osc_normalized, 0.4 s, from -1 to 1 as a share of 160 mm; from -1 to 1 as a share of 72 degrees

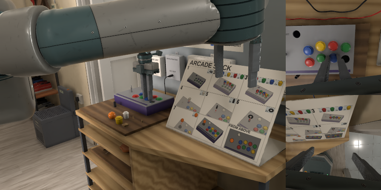R 678 -202 271, 0 0 -100, 0 -100 0, 128. L 633 336 78, -1 0 -100, 34 -94 0, 23. Base. Camera 125 -826 496, 37 88 -31, 91 -41 -8

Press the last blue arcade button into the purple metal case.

[-0.004, 0.001, 0.003, 0.000, 0.000, 0.000, -1.00, -0.004, 0.003, 0.002, 0.000, 0.000, 0.000, 1.00, 0.000, 0.000, 0.000]
